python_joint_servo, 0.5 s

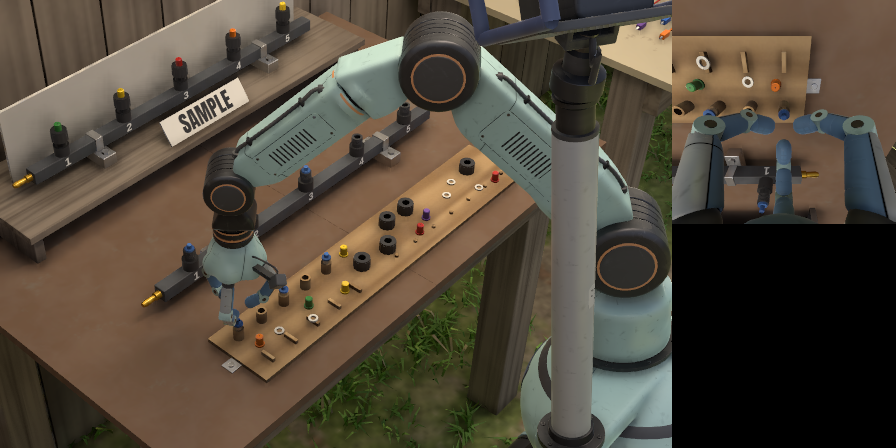R joints -35 34 92 -7 47 -20, 420 315 873, 0 0 -100, 50 87 0, 24, tips 0 -20 132, 17 10 133, -17 10 132. Torso joints 236. Base. Camera -495 1148 2109, 49 -57 -65, -75 -66 2
arm.servo_j([-0.619, 0.585, 1.610, -0.128, 0.812, -0.349])
arm.gripper.move(0.024)
arm.move_thumb(0.000, -0.020, 0.132)
arm.move_index(0.017, 0.010, 0.133)
arm.move_middle(-0.017, 0.010, 0.132)
torso.move(0.236)
base.move(0.000, 0.000, 0.000)

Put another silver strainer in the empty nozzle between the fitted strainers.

arm.servo_j([-0.613, 0.643, 1.621, -0.136, 0.745, -0.343])
arm.move_thumb(0.000, -0.019, 0.132)
